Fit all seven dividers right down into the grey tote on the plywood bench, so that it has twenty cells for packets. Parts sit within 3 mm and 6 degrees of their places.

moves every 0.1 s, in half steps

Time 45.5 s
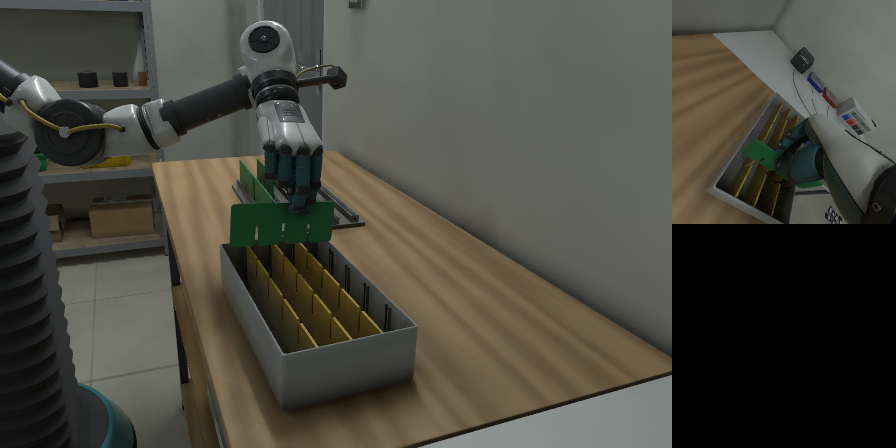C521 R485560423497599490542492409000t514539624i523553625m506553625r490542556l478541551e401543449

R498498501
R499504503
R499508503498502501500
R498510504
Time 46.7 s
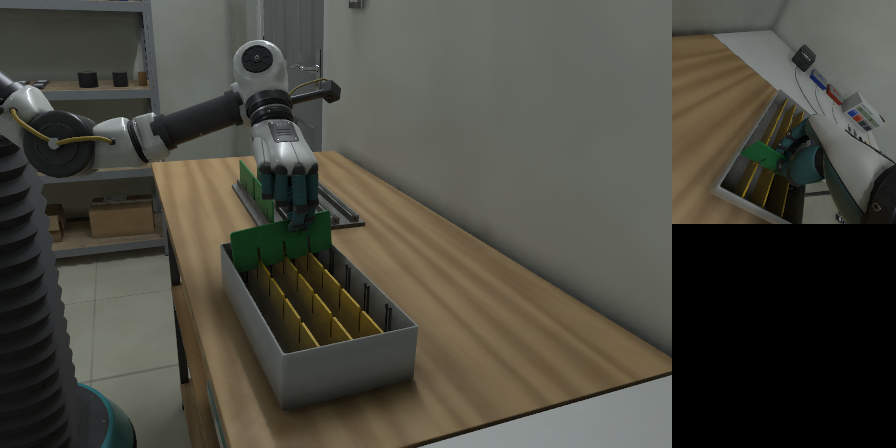C521 R485567423503600492540492409000t512539623i523552625m506553625r490543556l478542551e397547447

R497530502
R499532503t504509498i499495498
R497532502
R497534502
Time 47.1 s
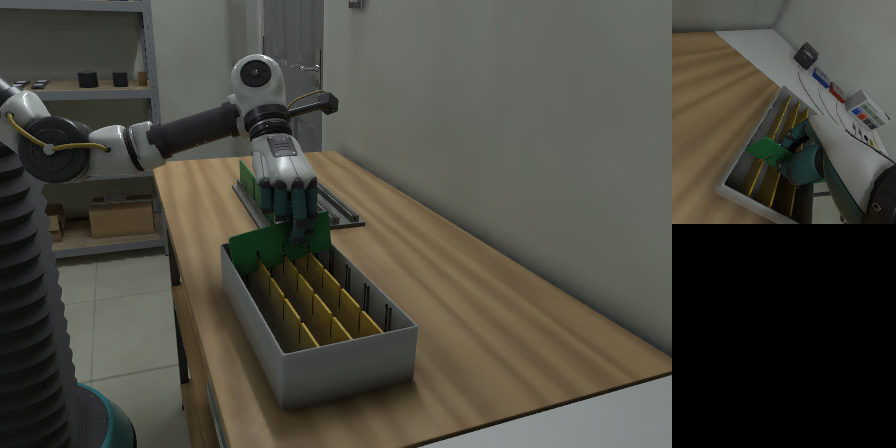C521 R485572423504600493540492409000t513539624i523552625m506553625r490543556l478542551e395549446

R496534501
R496532501
R496530501
R497534502t503511496
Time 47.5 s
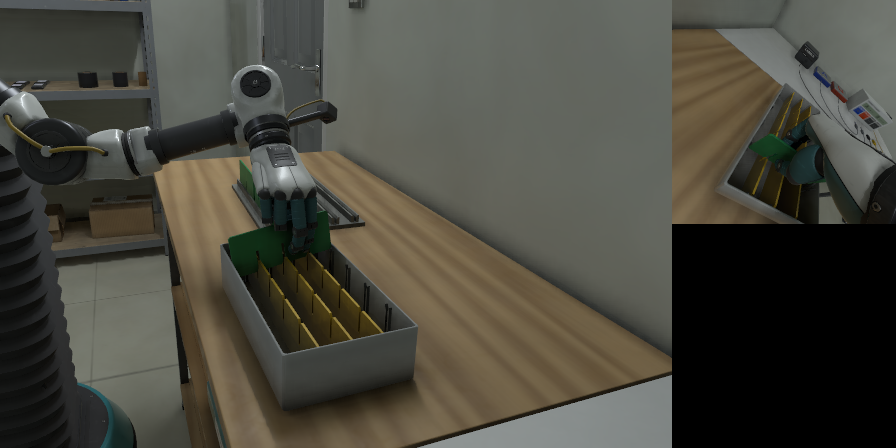C521 R485574423505600492540491409000t514538624i523551625m506552625r490543554l478542551e395550446

R497534502
R497534502
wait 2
R497518502
R497502502
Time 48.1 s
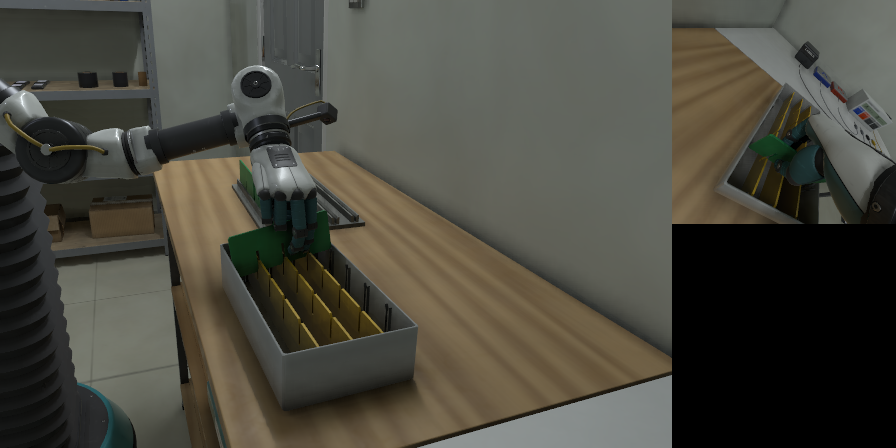C521 R485575423504600492541491409000t514538624i523551624m506552625r490543554l478542551e395550447

R498490501499502503500
R497482502499502506500
R497478502497504507500
R497478502497506509500
